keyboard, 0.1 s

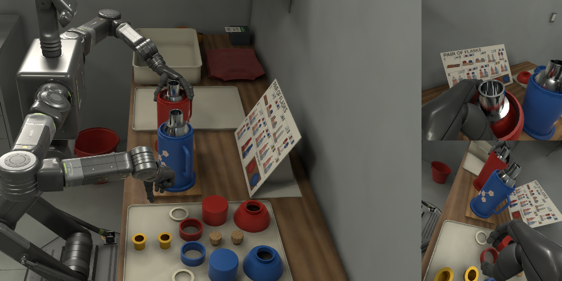R -126 989 1145, 0 100 0, 34 0 94, 36, tips 15 21 124, 23 72 125, 6 72 125, -10 40 66, -22 39 60. L -105 945 1644, 5 79 -61, -99 13 8, 96, tips 16 19 119, 22 -111 121, 5 -114 122, -12 -110 121, -28 -105 102. Base. Camera 1181, 2 57 82, 100 -4 0

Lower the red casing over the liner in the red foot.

L> f2
